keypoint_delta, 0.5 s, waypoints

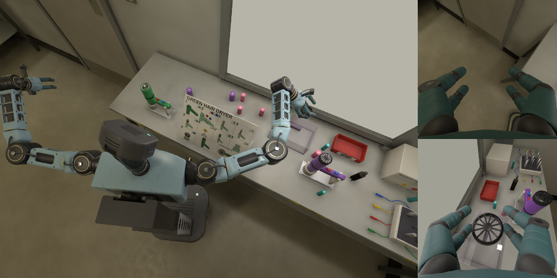R 470 897 554, 78 60 -18, -23 0 -97, 52, tips 19 -34 131, 19 34 131, -19 35 131, -19 -35 131. L -874 878 710, -10 80 60, 99 0 16, 70, tips 19 43 129, 19 -43 129, -19 -43 129, -19 43 129. Base. Camera 1997, -2 91 41, 100 2 0

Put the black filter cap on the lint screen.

R328478486459500601535500595t500500500i500500500m500484497r500515498 L500500500495500499503500501t500500500i500500500m500500500r500500500 B500500500
